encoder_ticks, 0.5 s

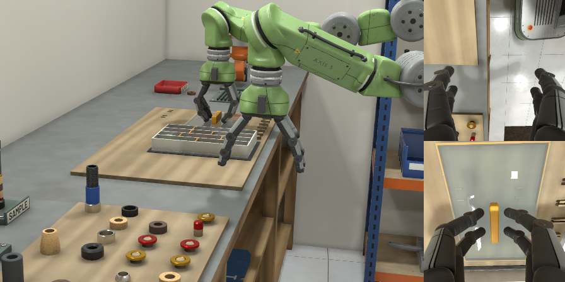R joints 7 11 53 35 137 124 -43, 586 -254 834, 0 1 -100, -99 11 0, 31, tips 19 -24 147, 18 24 146, -18 24 147, -18 -24 147. L joints 9 -24 72 66 119 149 104, 452 255 871, 0 0 -100, -99 10 0, 126, tips 18 74 147, 18 -74 147, -18 -74 146, -18 74 147. Torso joints 688. Base. Camera 428 1561 1262, 9 -96 -26, -99 -10 3
2122,2178,2652,2450,3607,3459,1553,31,19,-24,147,18,24,146,-18,24,147,-18,-24,147,2150,1772,2869,2794,3399,3748,3229,126,18,74,147,18,-74,147,-18,-74,146,-18,74,147,688,0,0,2048

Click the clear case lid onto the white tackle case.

2122,2178,2652,2450,3607,3459,1554,16,19,-13,147,18,17,146,-18,15,147,-18,-16,147,2150,1772,2868,2794,3400,3748,3230,126,18,74,146,18,-74,147,-18,-74,147,-18,74,147,688,0,0,2048
